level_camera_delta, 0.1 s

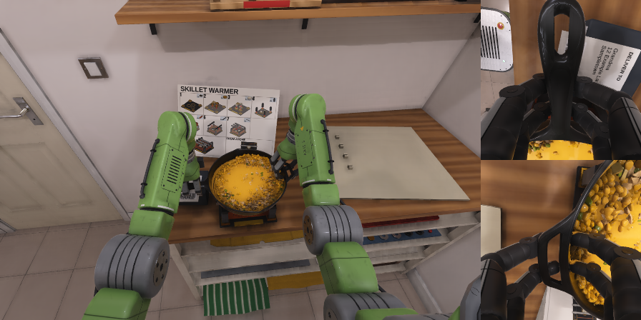R 152 589 505, -10 99 -3, -97 -10 -21, 21, tips 18 -20 145, 18 17 143, -18 17 143, -18 -8 141. L -153 598 441, 1 100 0, -20 0 98, 0, tips 18 9 144, 18 -1 143, -18 -4 145, -18 4 145. Base. Head -6 46. Camera 1604, 0 72 69, 100 0 0

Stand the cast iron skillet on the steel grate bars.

R501498499502501494485t501534481i500458474m500458475r500533477 L500495499500500501500t500470480i500539468m500543464r500459466 B500500500
